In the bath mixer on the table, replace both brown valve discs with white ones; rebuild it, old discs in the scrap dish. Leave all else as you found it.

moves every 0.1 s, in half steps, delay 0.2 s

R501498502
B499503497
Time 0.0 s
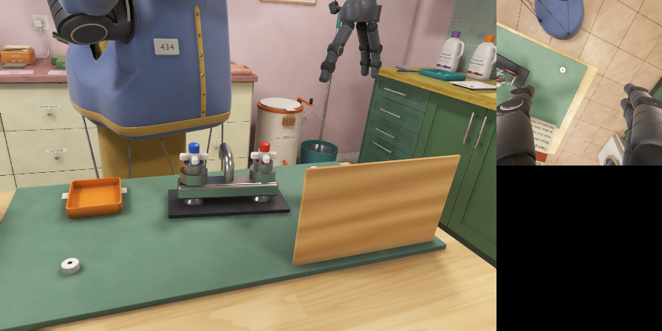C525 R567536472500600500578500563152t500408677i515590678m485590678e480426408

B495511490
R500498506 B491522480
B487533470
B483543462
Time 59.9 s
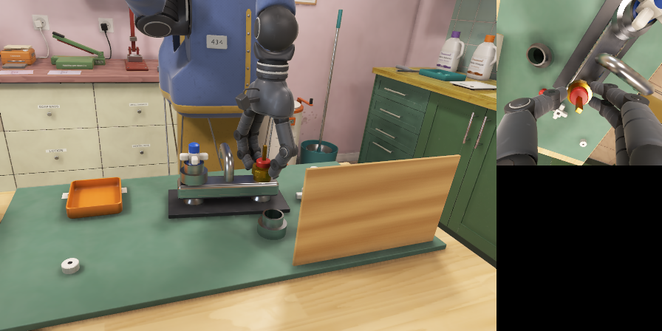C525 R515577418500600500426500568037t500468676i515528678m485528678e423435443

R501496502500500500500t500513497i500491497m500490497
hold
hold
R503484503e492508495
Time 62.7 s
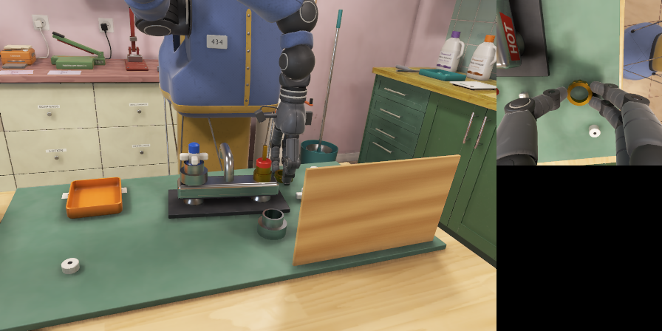C525 R530595447500600500487500599038t500468676i515528678m485528678e438453433

Rt500498500i500502500m500502500
Rt500497500i500503500m500503500
Rt500496500i500504500m500504500
Rt500495500i500506500m500507500
Rt500498500m500505500
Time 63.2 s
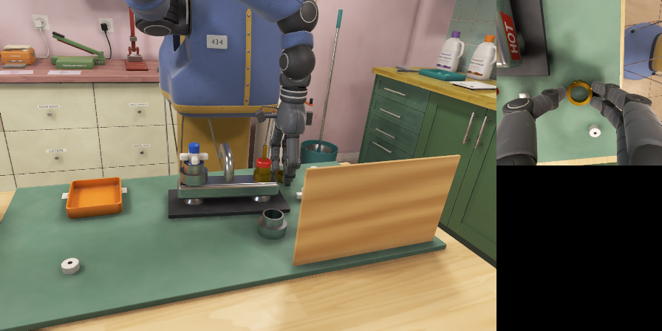C525 R531595447500600500487500599044t500465676i515531678m485531678e438453433

hold
Ri500501500
hold
R501496504
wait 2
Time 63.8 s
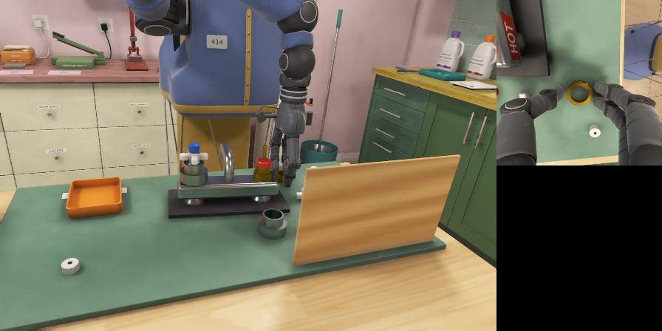C525 R531595447500600500487500599052t500462676i515536678m485537678e438453433

R501496502
R501484502
R501470502t500503500i500496500m500495500
R499452498500502500500t500504500i500495500
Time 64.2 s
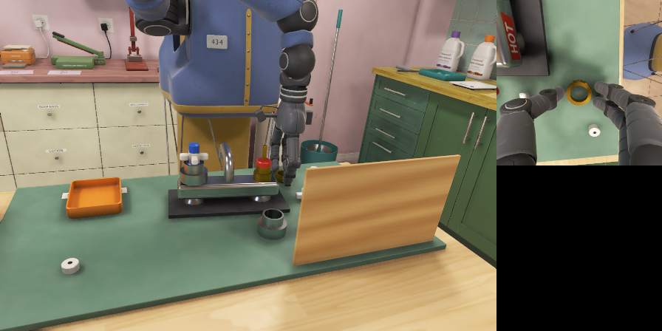C525 R531594447500600500487500599052t500462676i515536678m485537678e438453433

R495436493500506500500t500504500i500495500m500495500
R491424480500516500500t500504500i500495500m500495500e465460521
R484418468501526502500t500504500
R479418459503532501500t500502500
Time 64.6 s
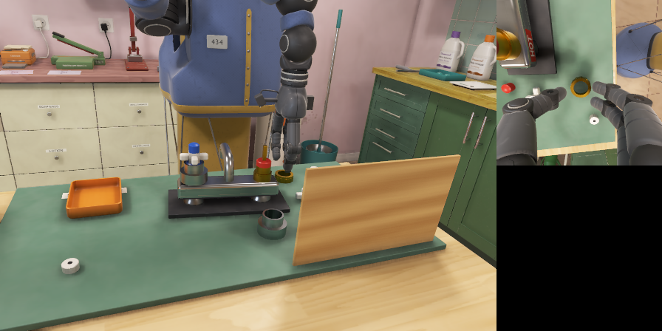C525 R529581445501600500493500600041t500467676i515531678m485531678e432445437

R477422455503536501500t500502500
R474426452503536501500i500498500m500498500e455476516
R474428448503536501500i500499500m500500499e457476518
R471438443500536500500i500501500m500501500e458484513
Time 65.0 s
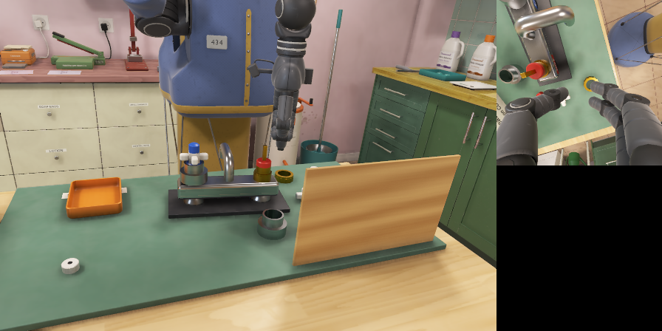C525 R524565435501600502518498598036t500470676i515528678m485528678e422438441

R468450441500534500500i500501500m500501500e463492509
R471474444500530500500
R477502455501526502500
R484534468501522502500
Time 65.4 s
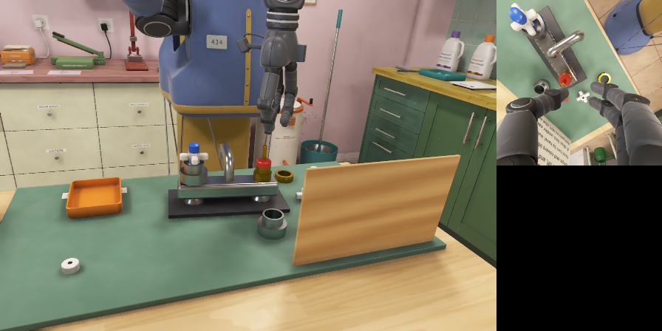C525 R518555424502600503539497592036t500470676i515529678m485529678e415436444

R490556478500522500500
R495554491500514500500
R498536501498506501500
R502514506
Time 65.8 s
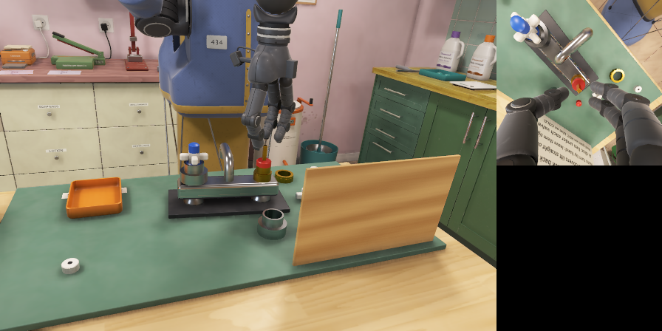C525 R515563417502600504554496584036t500470676i515529678m485528678e412442440

hold
hold
R501498502
hold
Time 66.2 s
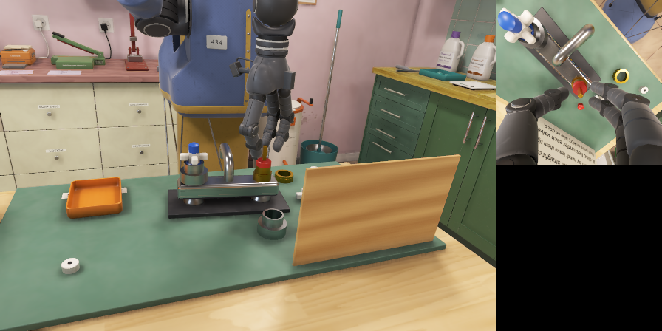C525 R514566417502600503555497583036t500470676i515529678m485529678e412445438

hold
hold
R503506501
R503516501e500510494
R501526502e501516491
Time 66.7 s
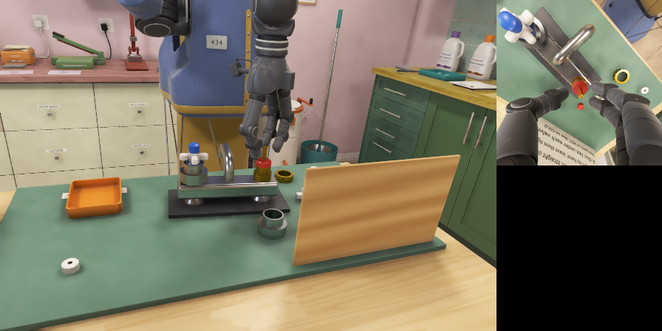C525 R514567417502600503555497583036t500470676i515529678m485529678e412445438

R501530502e500520489
R501528502e500520489
R501518504e499514492
R501508504e498510494
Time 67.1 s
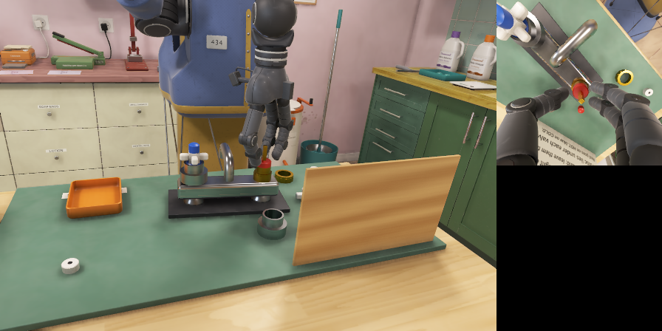C525 R514572417502600503555497583036t500470676i515529678m485529678e413447437

Re497506497
hold
Rt500503500i500496500m500496500
Rt500504500i500495500m500495500
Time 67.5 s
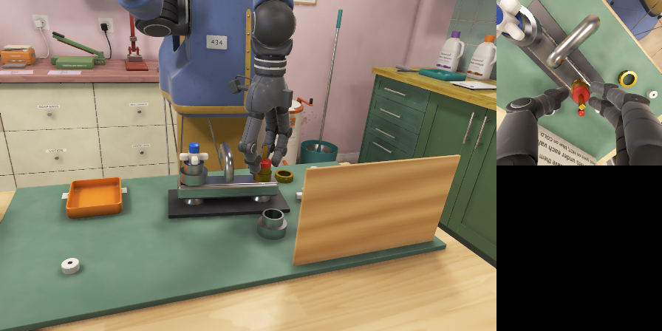C525 R514575417502600503555497583036t500470676i515529678m485529678e413449436

Rt500504500i500495500
Rt500504500i500495500m500495500
Rt500504500i500495500m500495500
Rt500504500i500495500m500501500
Rt500499500i500499500m500499500
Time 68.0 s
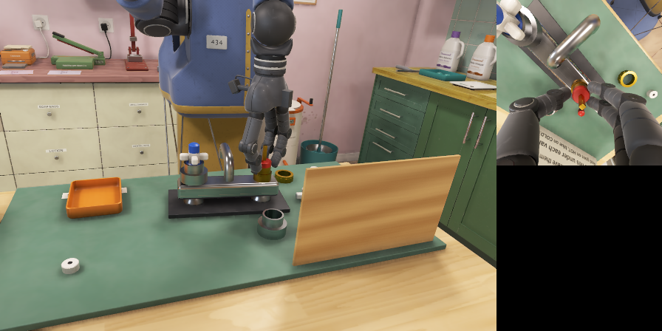C525 R514575417502600503555497583025t500475676i515523678m485523678e413449436

Rt500504498i500496498m500495498
Rt500509497i500493497m500491497
hold
R503494503m500493498
R503484503
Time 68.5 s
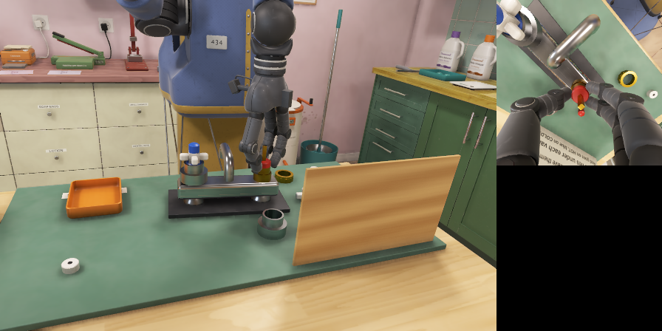C525 R514575417502600503555497583022t500476676i515520678m485522678e413449436

R501472502
R500462500
R495458493
R487472475t500510497i500493498m500492498e488490507
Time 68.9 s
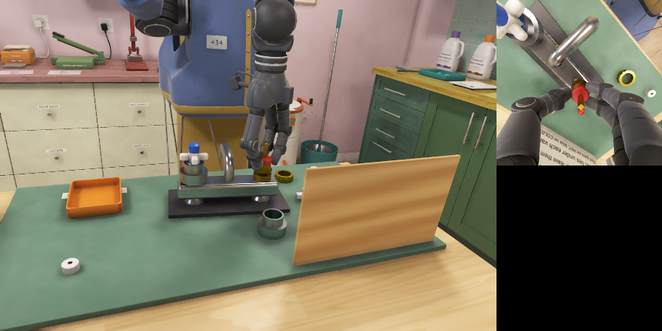C525 R514572417502600503555497583022t500477676i515520678m485521678e413448437

R477496453t500511496i500492497m500491497e485504499
R465522434t500512496i500491497m500490497e484520491
R459538423500502500500e484532487
R457548422t500512496i500490497e486538484
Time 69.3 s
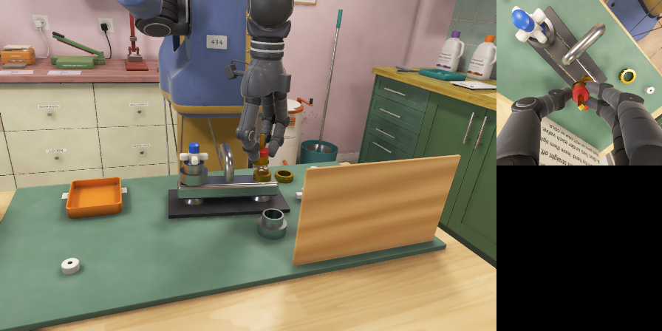C525 R511567411502600503555497583021t500477676i515520678m485521678e410445438

R460552425e489542481
R465558432e494544479
R471562443e501546478
R481556464e502540482
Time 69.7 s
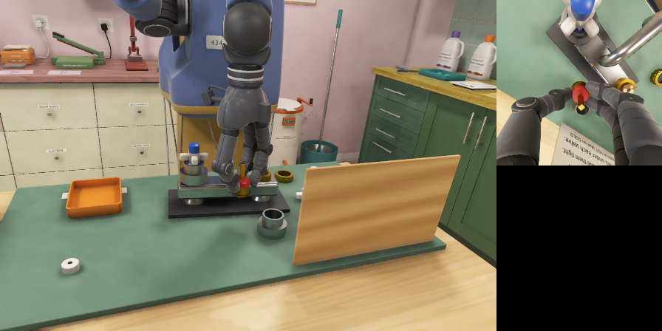C525 R501579392502600504556496583021t500477676i515520678m485521678e407455434

R493544486e503532486
R499530498e503522490
R501518504
R501506504
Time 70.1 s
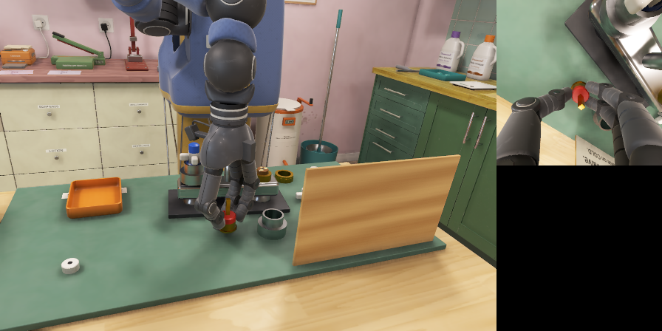C525 R498590385502600504556496583021t500477676i515520678m485521678e408460432

hold
hold
Rt500509497i500493498m500492498
Rt500503499i500498499m500497499
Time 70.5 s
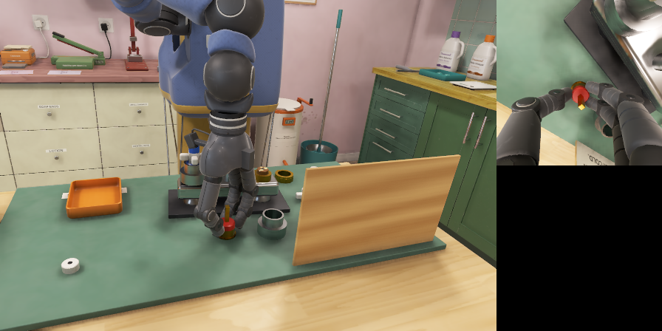C525 R498593385502600503556497583021t500477676i515521678m485521678e408461431

Rt500499500i500501500m500501500
Rt500498500i500502500m500502500
Rt500497500i500503500m500503500
Rt500496500i500504500m500504500
Rt500495500i500506500m500505500
Rt500497500
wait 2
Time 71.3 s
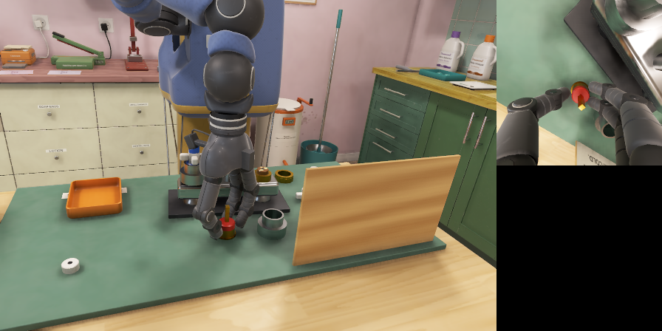C525 R498593385502600503556497583033t500471676i515527678m485527678e408461431

R501496502
R501484502
R501466502t500499500
R501440504498500501500
R501424504
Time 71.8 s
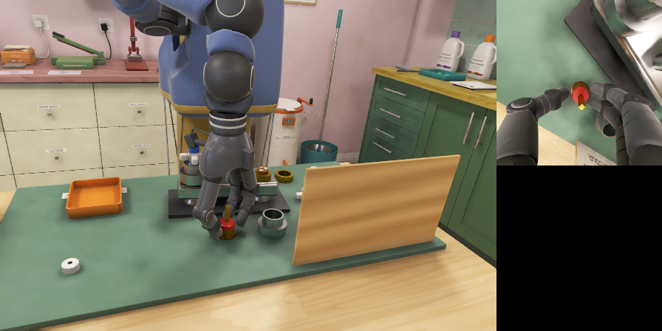C525 R497592385502600503556497583035t500471676i515528678m485528678e408461431

R503432503499500503500e505464515
R503454501e508476510
R503478501e506490504
hold
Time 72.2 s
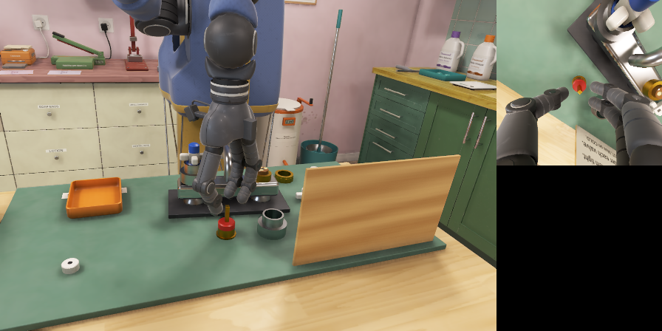C525 R497579385502600502556498583036t500470676i515528678m485528678e406454435

hold
R501498502i500501500m500501500
Rt500491504i500509503m500509503
Rt500471507i500529506m500529506
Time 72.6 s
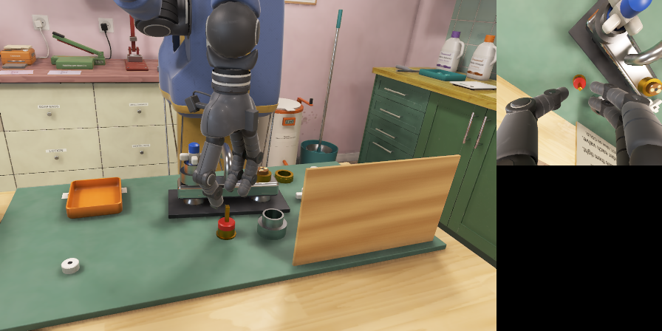C525 R498577385501600502556498583036t500470676i515528678m485528678e407452436

Rt500456504i500542503m500542503
Rt500454497i500549496m500549496
Rt500467493i500535494m500535494
Rt500482495
